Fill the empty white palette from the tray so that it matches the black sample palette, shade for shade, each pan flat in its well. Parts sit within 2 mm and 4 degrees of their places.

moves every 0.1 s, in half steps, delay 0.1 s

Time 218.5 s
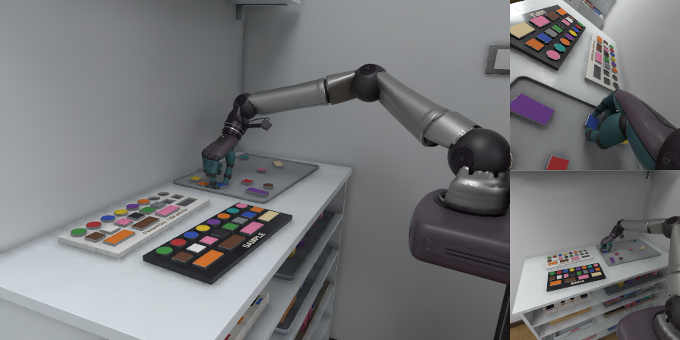C515 R479585527500600500435500424012t515528624i515566625m507543570r490540562l479539556e576511528

R502472498m500500497r500500497l500500498
R498456494500506500500
R491450485500516500500m500500497r500501497l500501498
R482456473500528500500
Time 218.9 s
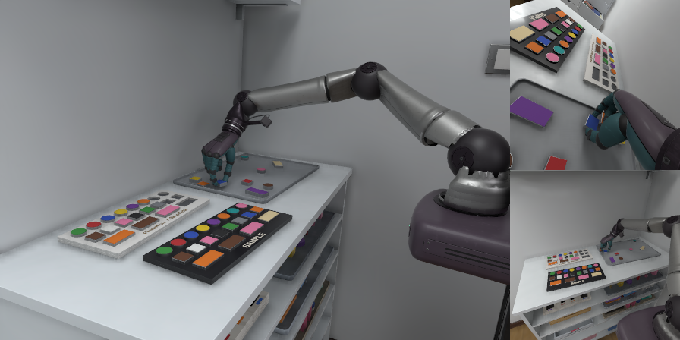C515 R479580527500600500434500425011t515528624i515566625m507543567r490540559l479539554e577508527

R473468460500538500500t500510497m500500497r500501498l500501498
R466476453500544502500
R462484447500546502500m500501498r499501498l500501499
R462488449500548502500
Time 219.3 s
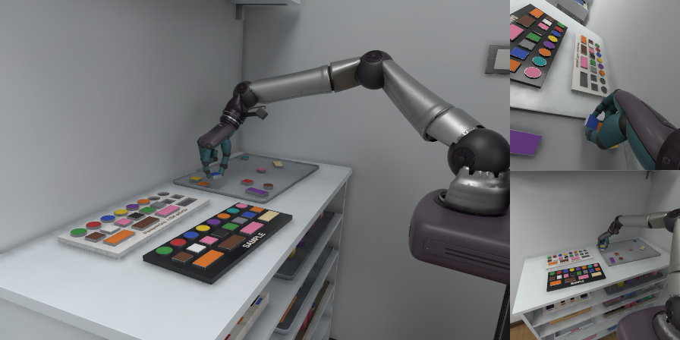C515 R474575520500600500419500441012t515528624i515566625m507543564r490541557l479541552e577499522

R462494447500548500500
R462496447500548500500
R464498447500546500500
R464498447502546500500
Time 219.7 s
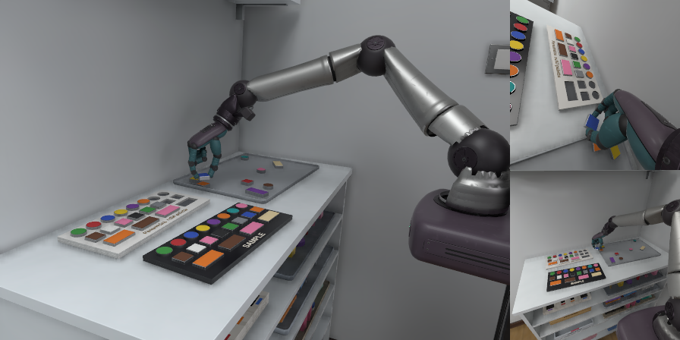C515 R467574512500600499406500466012t515528624i515566625m507544563r490542556l478541551e573491513

R464498449502546500500
R462498447502548502500
R462498449500548502500
R462500447500548502500
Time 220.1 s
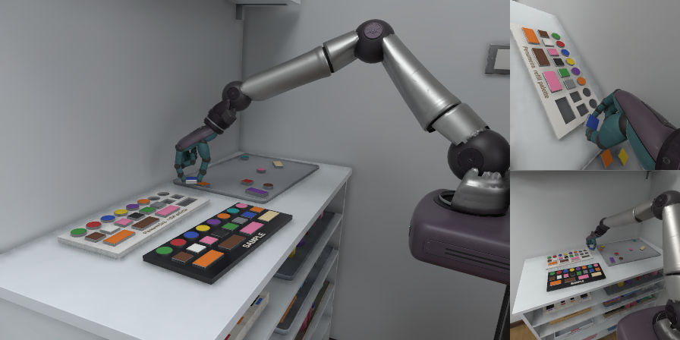C515 R460574503501600500400500492012t515528624i515566625m507544563r490542556l478541551e566484498

R464504449500546500500
R464510451502546500500
R468516454502548500500
R473520462502544502500
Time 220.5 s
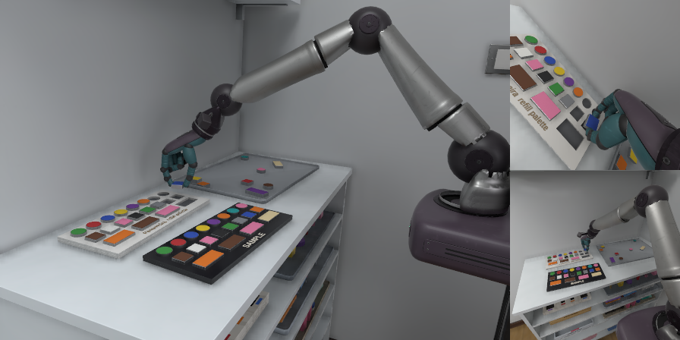C515 R453576494501600500402501520012t515528624i515566625m507544563r490542556l478541551e557482479

R482520471500536502500
R489514485500524502500
R495506492
R500502498
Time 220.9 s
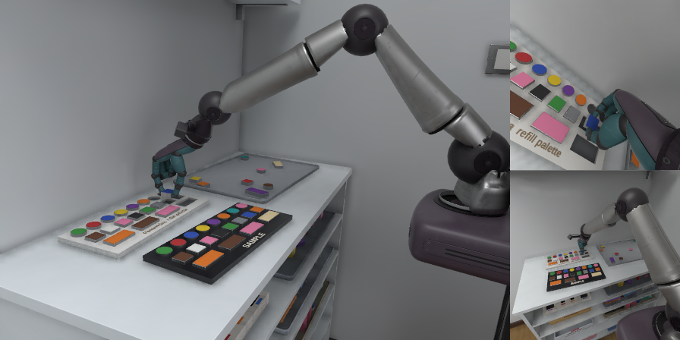C515 R450579490500600500408500539012t515528624i515566625m507544563r490542556l478541551e552483468

hold
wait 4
R504498502
hold
hold
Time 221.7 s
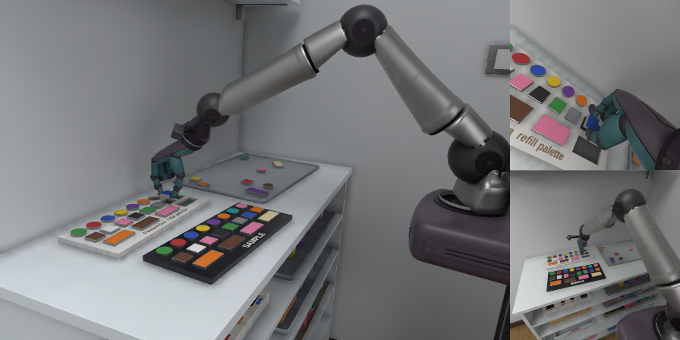C515 R450579490500600500408500539012t515528624i515566625m507544563r490542556l478541551e552483467

hold
R502506500
R504512500
R504516500
R504514500t500508498i501491498r500501500
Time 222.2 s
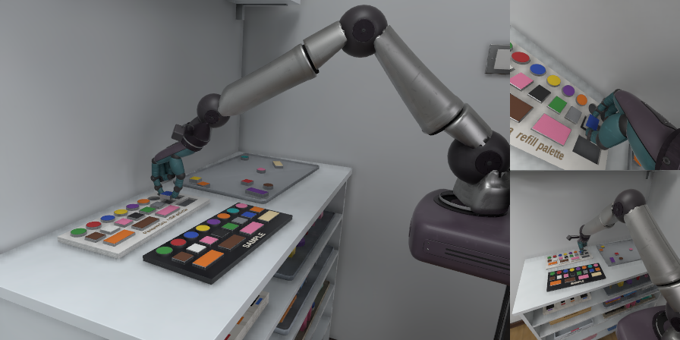C515 R450581490500600500408500539012t515528624i515566625m507544563r490542556l478541551e552484467

R502508500t500503500i501497500
R502504500t500499500i500501500r500499500
Rt500497500i500503500r500499500
hold
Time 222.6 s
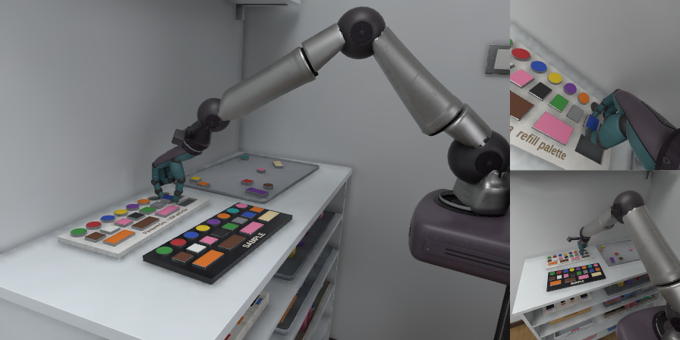C515 R450582489500600500408500539014t514526624i515567625m507544563r490542556l478541551e551484467

hold
Ri500502500
Ri500503500
hold
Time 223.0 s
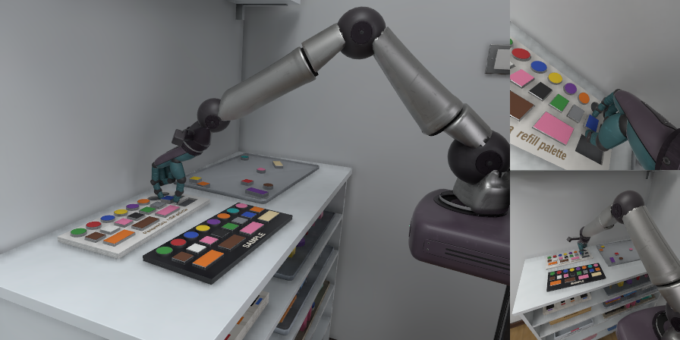C515 R450582489500600500408500539016t514525624i515568625m507544563r490541556l478541551e551484467

hold
hold
hold
R502484500i499502501
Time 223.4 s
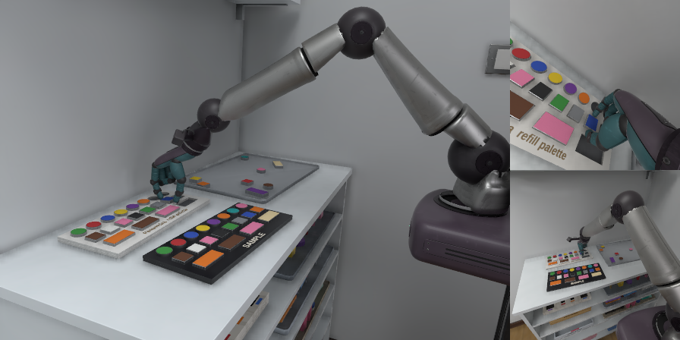C515 R450583489500600500408500539017t514525624i515569625m507544563r490541556l478541551e551484467

R504468504t500498500i499505501
R512458523500504500500i500503500m500500501r500500501l500500501
R524460548500508500500t501497500m500499506r500499504
R537470581500512500500l501498505
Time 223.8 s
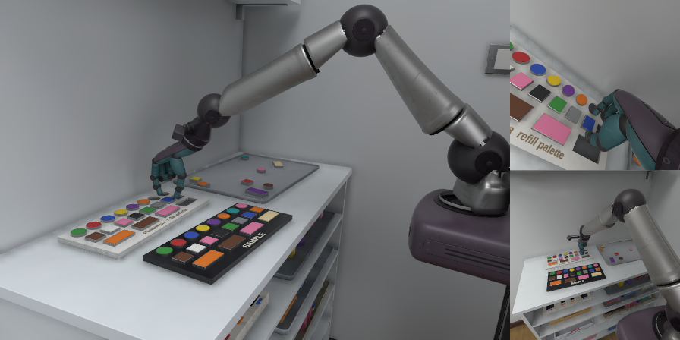C515 R451578491500600500409500540020t514523624i514573625m507544563r490541557l478541552e554482468

R549478604500514500500m500500506r500499506l500499503e530482552
R556490620500514500500t500499500m499500506r500500505l501497504e529488560
R558500624500514500500r500500504l501498503
R552514616500514500500l501499503
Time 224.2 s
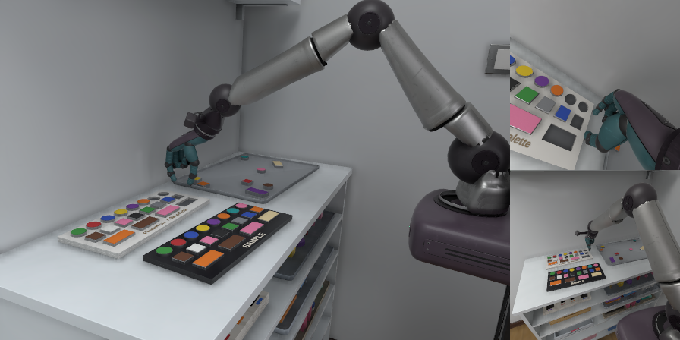C515 R458575508500600500412500548021t515522624i515573625m506543572r490540564l479539556e559479477

R547524603500514500500m500500502r500500502
R537528579500512500500
R527522556500510500500l500501501
R517512531
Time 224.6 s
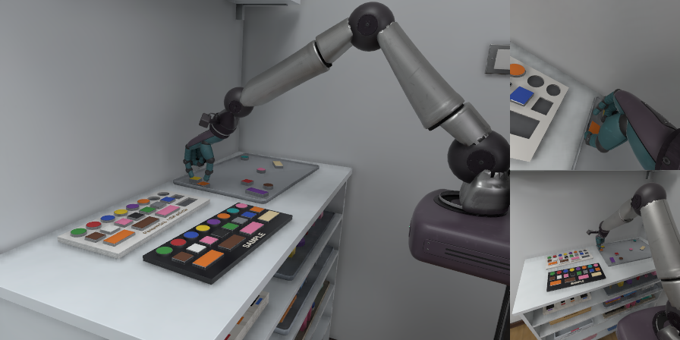C515 R466579525500600500416500554022t515521624i515573625m506543574r490540566l479538559e560481483

R509506513
hold
hold
hold
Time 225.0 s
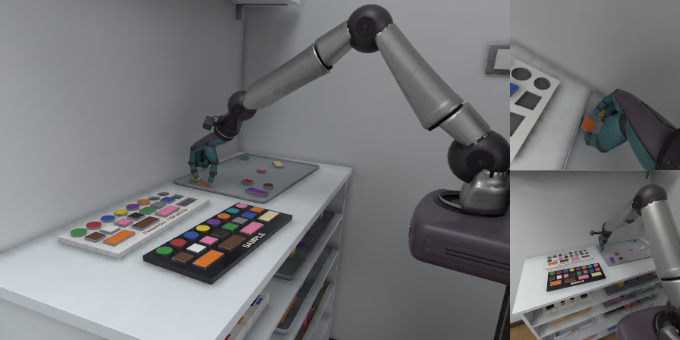C515 R467580527500600500417500556022t515521624i515573625m506543574r490540566l479539559e560481484

hold
R502508500
R502518500
R502524500
R502520500t500503500i500496500
R502512500
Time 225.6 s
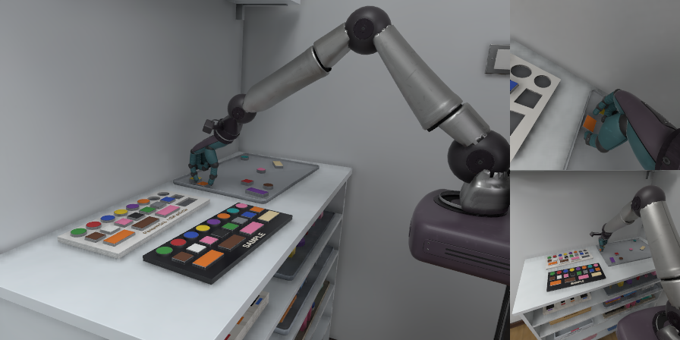C515 R467583527500600500417500556022t515522624i515573625m506543574r490540566l479539559e558482484

R502506500t500503500
Rt500503500i500496500
hold
R502500500t500503500i500496500
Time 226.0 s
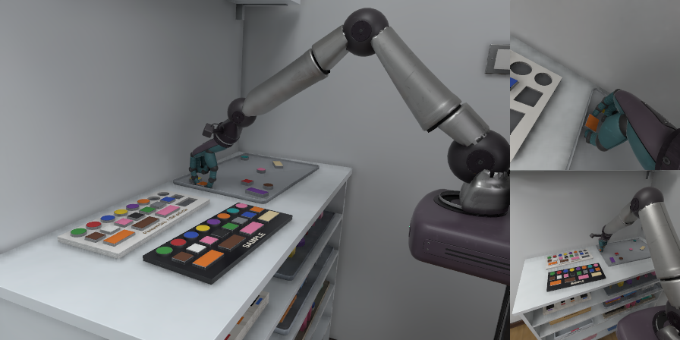C515 R467585527500600500417500556016t515525624i515569625m506543574r490540566l479539559e558483484

Ri500496500
Rt500503500i500496500
Rt500501500i500497499
Rt500505499i501493498m500501498r500500498l500500499
Rt501509498i502490497m500500497r500500497l501500497
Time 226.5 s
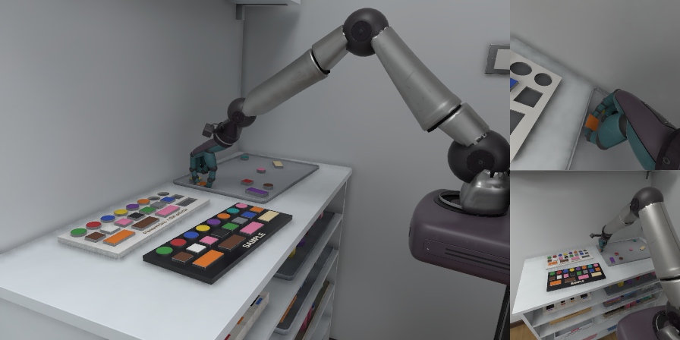C515 R467585527500600500417500556013t515527624i515567625m506543574r490540566l479539559e558483484

R502490500t501510498m500500497
R502472500t501511498i501490498m500500497r500500497l501501497
R497458488500498500500m500500497r500500497
R487454465500494500500m500500497l500500498
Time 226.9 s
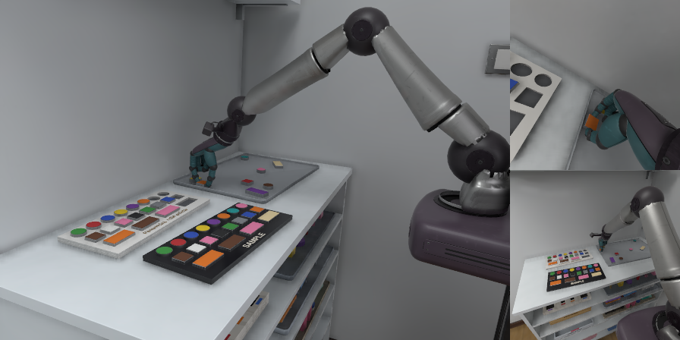C515 R467582527500600500417500555012t515528624i515566625m506544570r490540562l479540555e559481484

R470462432500488500500m500500497r500500497l500500498
R456474403500484500500
R451488390500482502500m500500497r500501497l500501498
R453502389500480500500
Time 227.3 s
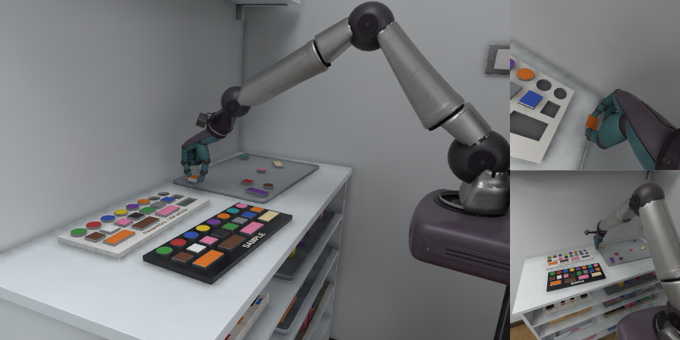C515 R460577513500600500413500549012t515528624i515566625m506544567r490540559l479540553e558480478

R460512407500482500500m500500497r500501498l500501498
R470514430500484500500
R482512455
Rm500501499r499501499l500501499
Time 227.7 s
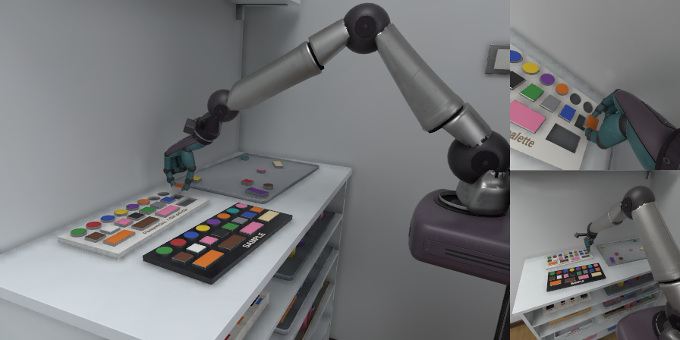C515 R454579500500600500408500540012t515528624i515566625m506544564r490541557l478541551e555482474

hold
R502498500
Rr500502499
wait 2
R502506502500498500500
R502512502
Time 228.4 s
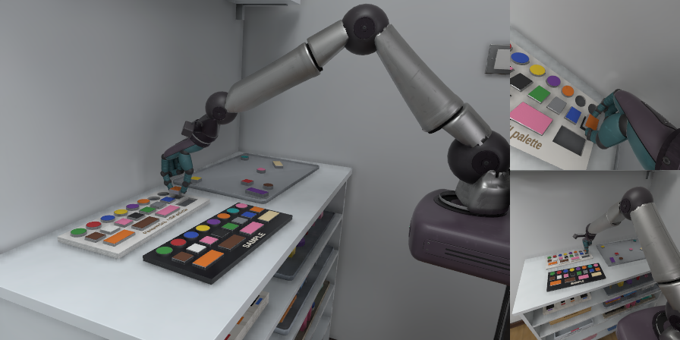C515 R454579499500600500408500540012t515528624i515566625m506545563r490543556l478542551e554482473

R502516500
R502514500t500507498i501492498
Rt500502499i500497499
R504504502t500499500i500501500
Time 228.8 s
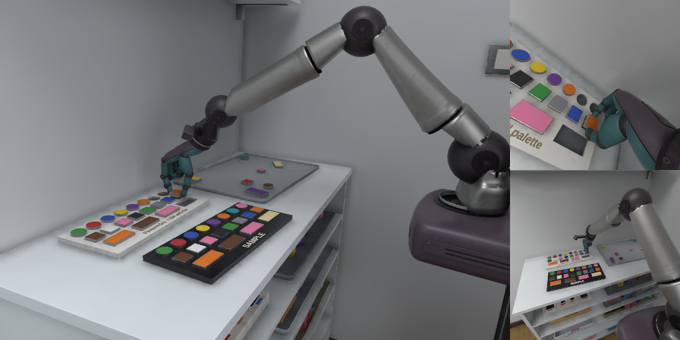C515 R453582499500600500408500539013t515528624i515566625m506545563r490543556l478542551e553483474

Rt500497500i500504500
R504500500t500497500i500504500
hold
R502500500500498500500
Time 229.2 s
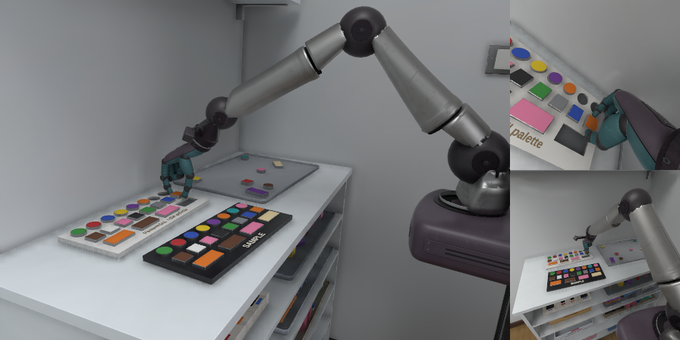C515 R454582499500600500408500539017t515524624i515569625m506545563r490543556l478542551e553483474

Ri500502500
Ri500502501
Ri500503501
hold
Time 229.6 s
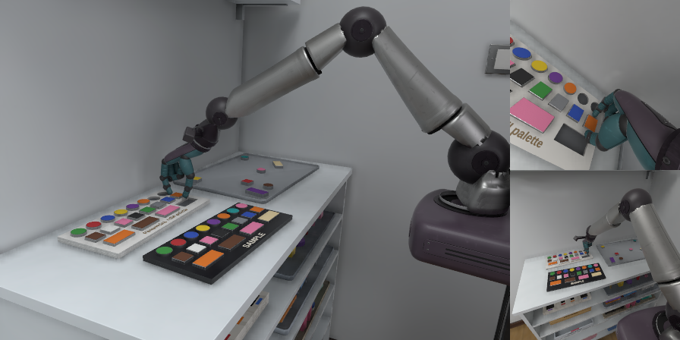C515 R454582499500600500408500538019t515524624i515570625m506545563r490543556l478542551e554483474

hold
R502484500i500503500
R504470504t500497500i500506500m500499502r500499502l500499501
R518460521500496500500i500504500m500499506r500498504l500499503
R534462545500492502500i500501500r500496505l501498506
R558470575500488500500i500498500m500500506r500498506l501499504
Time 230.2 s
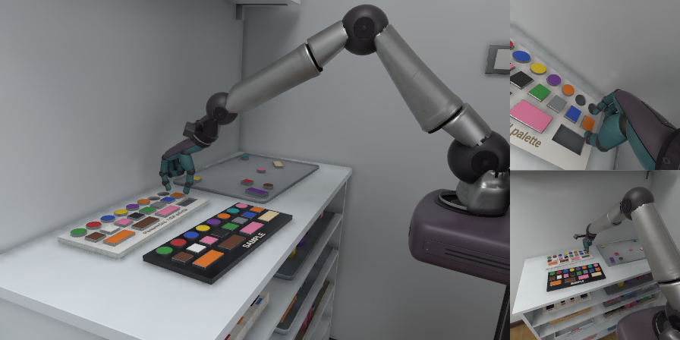C515 R455578500500600500407500537023t515521624i515575625m506543567r490542558l478541553e557481477

R572476598498486500500m500500506r500500504
R583482612498484500500r500501503l500500502
R588488617498482500500r500500502
R588492617500482500500r500500502
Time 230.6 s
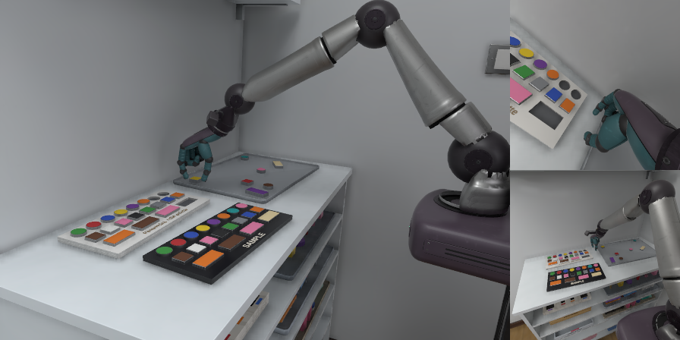C515 R467575517500600500404500529022t515521624i515573625m506543573r490541564l478540557e569478493

R588496619500482500500r500500502l500500501
R588498617500484500500l500500501
R588500617500484500500
R588500617498484502500e588538593
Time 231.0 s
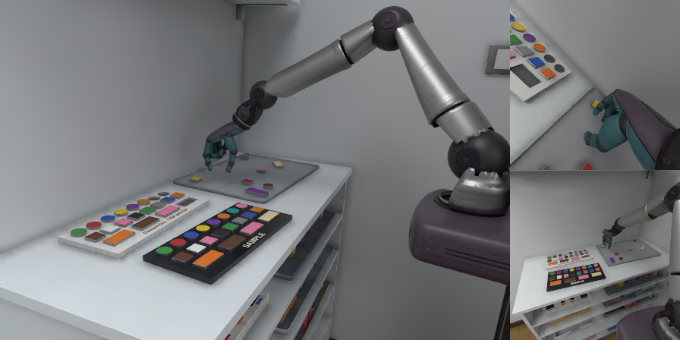C515 R481574536500600500402500520022t515521624i515573625m506543574r490540566l478540558e583480509

R588500617498482500500l501499501e587546587
R588498619498482500500e583550579
R586498617500482500500e574550568
R586498617500482500500
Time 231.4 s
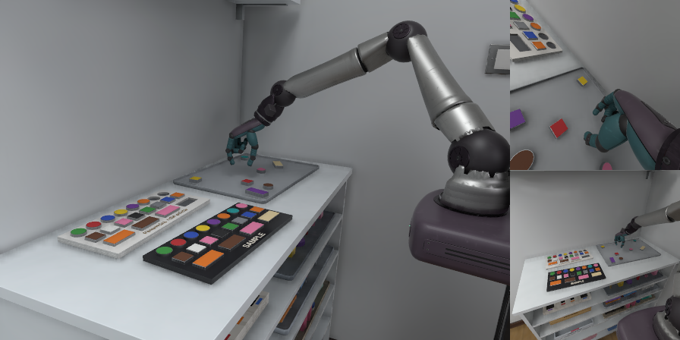C515 R496574556500600500400500509022t515521624i515573625m506543574r490540566l479539559e598488522

R586500615500484500500
R588504615500484500500
R586510613500484500500
R581518606500482500500
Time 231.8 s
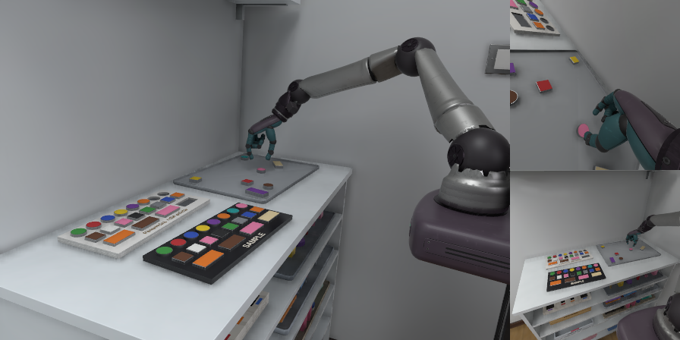C515 R510575576500600500400500500022t515521624i515573625m506543574r490540566l479539559e607497531

R570526595500484500500
R554528572500486500500
R538524549500490500500
R522514526
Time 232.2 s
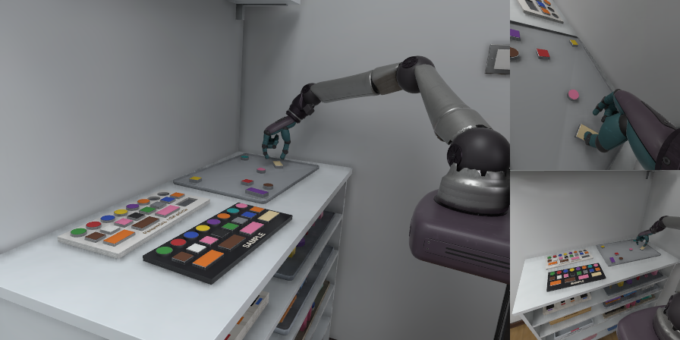C515 R522579592500600500400500490022t515521624i515573625m506543574r490540566l479539559e609508537

hold
hold
hold
hold
hold
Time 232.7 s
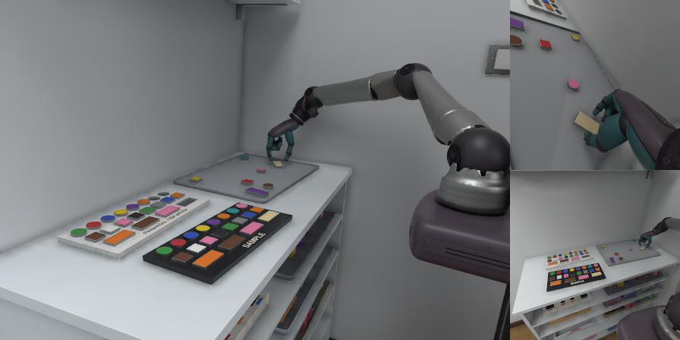C515 R524580594500600500401500489022t515521624i515573625m506543574r490540566l479539559e609509537

hold
R498498496
hold
hold
R500496496
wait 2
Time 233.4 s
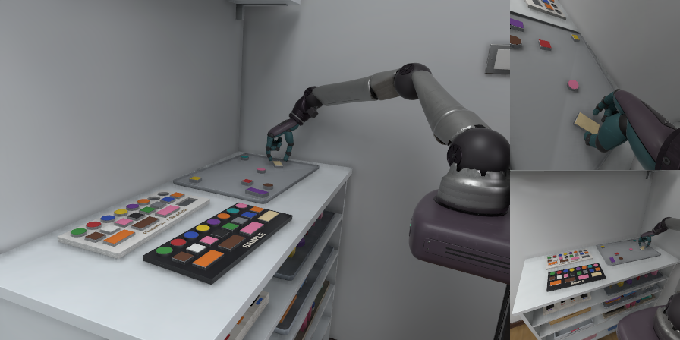C515 R523580594500600500401500489022t515521624i515573625m506543574r490540566l479539559e608509537

hold
R502510498500498500500
R502520498
R502524498
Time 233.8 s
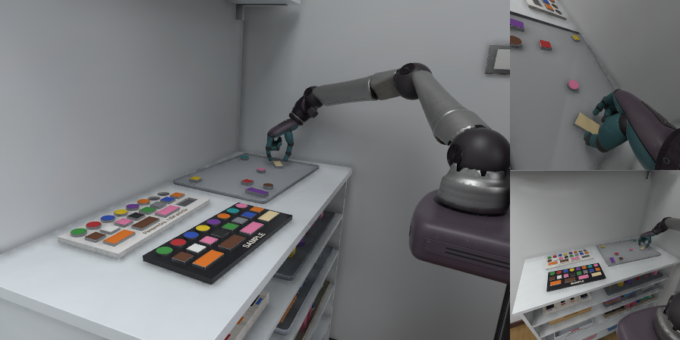C515 R523582594500600500401500488022t515521624i515573625m506543574r490540566l479539559e608510537

R502520498t500504500i500495500
R502512498
R502508498t500504500i500495500
Rt500504500i500495500
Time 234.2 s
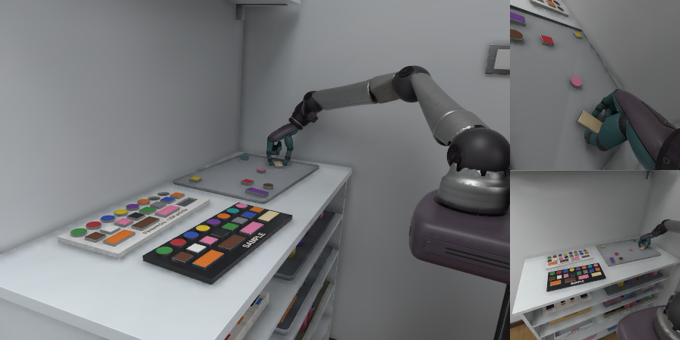C515 R523584594500600500401500488016t515524624i515568625m506543574r490540566l479539559e608511538

Ri500495500
Rt500504500i500494500
Rt500502500i500497499
Rt501506499i501493498m500500499r500500498l500500499
Rt501510497i502489496m500500497r500500497l500500497
Rt501511497
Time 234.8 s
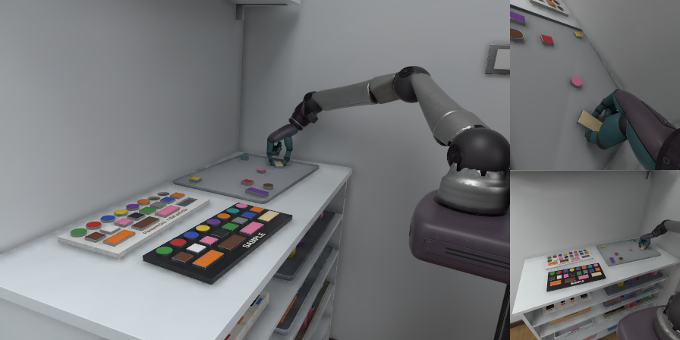C515 R523585594500600500401500488013t515526624i515565625m506543573r490540564l479539558e608511538

Rt501512497i502488497m500500497r500500497l501501497
Ri501489497m500500497r500500497
R500496498m500500497l501501498
R500480498m500500497r500500497l500500498
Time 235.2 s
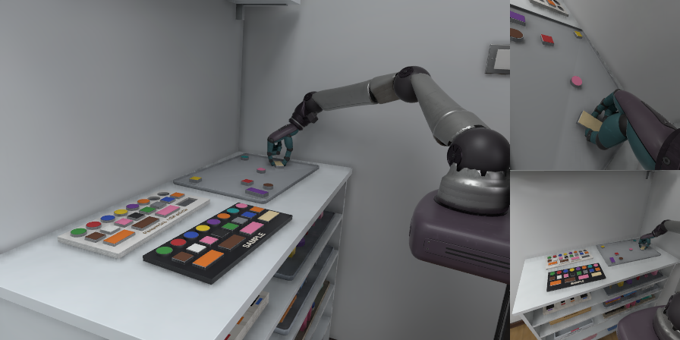C515 R523585594500600500401500488012t515527624i515565625m507544569r490540561l479540555e608511538

R498462494
R488450477500504500500m500500497r500501497l500500498
R474452454500508500500
R456460423500512500500m500500497r500501498l500501498
